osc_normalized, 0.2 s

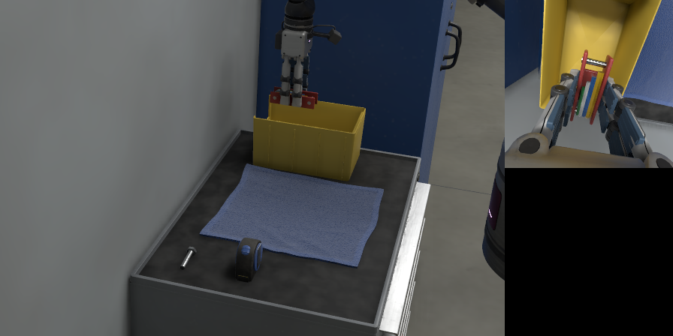R 639 -89 169, 0 1 -100, 1 100 1, 35. Camera 254 1658 918, 23 -85 -47, -96 -28 4

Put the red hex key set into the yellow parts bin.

[0.011, -0.037, -0.010, -0.002, -0.003, 0.020, 1.00]
